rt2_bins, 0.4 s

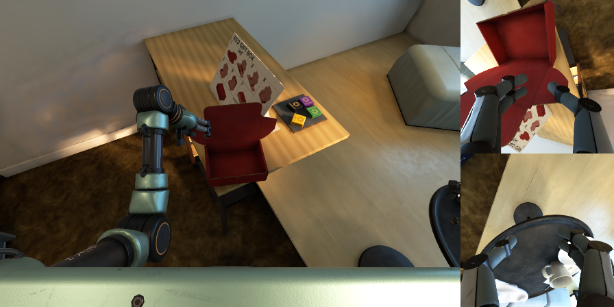R 336 -719 945, 1 -19 -98, 87 -48 10, 67, tips 0 -43 146, 12 41 147, -12 41 147. L 575 105 1030, 28 -34 -90, 11 94 -33, 33, tips 0 26 145, 12 -24 147, -12 -25 147. Base. Head 0 57. Camera 123 -2 1606, 54 0 -84, 0 -100 0

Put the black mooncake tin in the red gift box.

0 128 128 128 128 128 128 118 128 128 128 128 128 128 128 128 128 128 128 128 128 128 128 187 128 128 128 128 128 128 128 128 128 130 123 134 128 128
